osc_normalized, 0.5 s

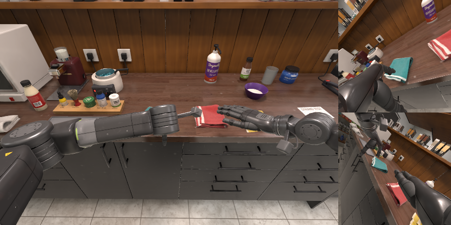R 487 -248 1009, 27 24 -93, 70 62 37, 30, tips 56 104 74, 27 143 96, 4 153 102, -17 145 97, -40 123 85. L 517 32 998, 17 2 -98, -94 -31 -17, 96, tips 14 14 122, 24 -103 125, 5 -106 126, -10 -40 66, -21 -39 59. Base. Head 0 39. Camera 84 -2 1444, 77 0 -64, 0 -100 0

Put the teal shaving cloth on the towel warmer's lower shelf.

[0.100, 0.201, -0.090, -0.004, 0.007, -0.006, 0.39, 0.000, 0.000, 0.000, 0.000, 0.000, 0.000, 0.000, 0.000, 0.000, 0.000, 0.000, 0.000, 0.000, 0.000, 0.000, -0.072, 0.070, -0.016, 0.076, -0.271, -0.087, -1.00, 0.010, -0.011, 0.011, 0.000, 0.000, 0.000, 0.000, 0.000, 0.000, 0.000, 0.000, 0.000, 0.000, 0.000, 0.000, 0.000, 0.000, 0.000, 0.000, 0.000]
